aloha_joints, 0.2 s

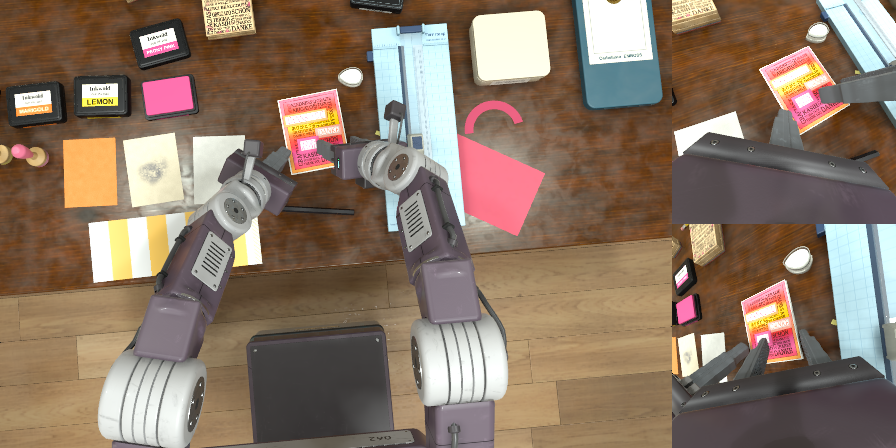R joints 0 60 71 41 33 -33, 635 -95 28, 37 35 -86, 10 -93 -34, 53. L joints -13 58 80 47 13 114, 627 8 17, 48 -29 -83, -58 -82 -5, 0. Torso joints 570. Camera 451 -67 943, 5 -1 -100, -9 -100 1
[-0.233, 1.015, 1.395, 0.826, 0.233, 1.984, 0.00, -0.001, 1.046, 1.234, 0.715, 0.569, -0.581, 0.48, 0.570]

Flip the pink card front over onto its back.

[-0.232, 1.021, 1.388, 0.821, 0.235, 1.988, 0.00, -0.012, 1.047, 1.234, 0.713, 0.564, -0.571, 0.48, 0.569]
